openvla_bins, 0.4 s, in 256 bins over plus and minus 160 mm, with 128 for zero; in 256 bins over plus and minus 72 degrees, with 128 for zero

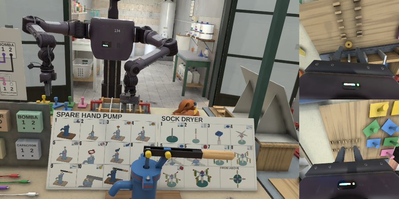R -565 -39 1360, -8 94 34, -8 -35 93, 27. L -123 85 1461, -8 94 35, -98 -13 13, 41. Base. Camera 664, 8 -94 -34

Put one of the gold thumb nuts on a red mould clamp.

128 128 128 128 128 128 63 128 133 130 128 128 128 94 128 128 128
